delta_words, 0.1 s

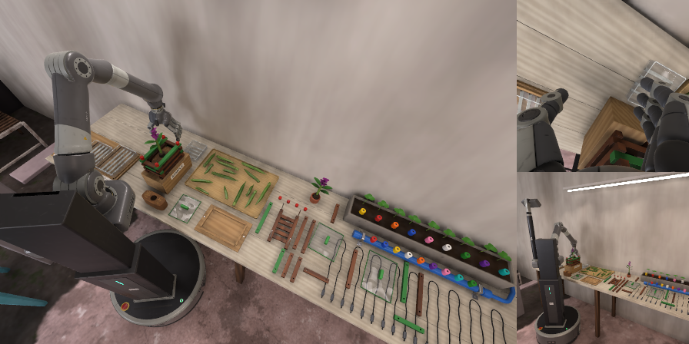R -476 1011 977, 0 100 -1, 100 0 -2, 124, tips 0 -74 176, 30 73 178, 0 73 178, -30 73 178. Base. Camera 1139, 5 81 58, 100 -6 0

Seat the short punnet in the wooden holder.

R right 62 down 3 near 3 cw 10 open 1t500501500i500500500m500500500r500499500 B500500500
